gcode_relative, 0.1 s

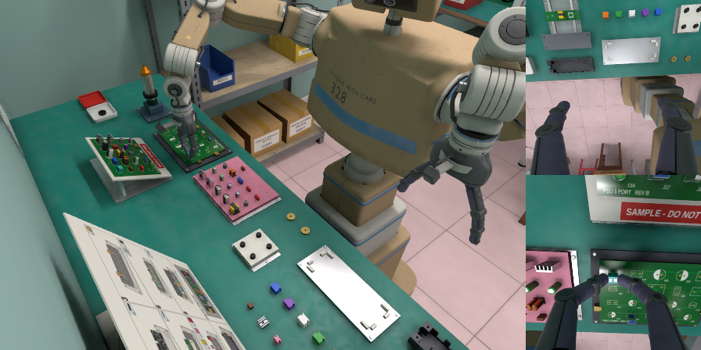R 438 -339 45, 0 0 -100, 1 -100 0, 11, tips 0 -15 146, 0 13 146. L 274 351 291, 0 0 -100, 0 -100 0, 126, tips 0 75 146, 0 -74 147. Base. Camera 785 528 787, -43 -59 -68, -81 59 0

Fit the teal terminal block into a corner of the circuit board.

T1 G91 G1 X0.2 Y-0.3 Z-1.8 A0.0 B0.0 C0.0 S0.0
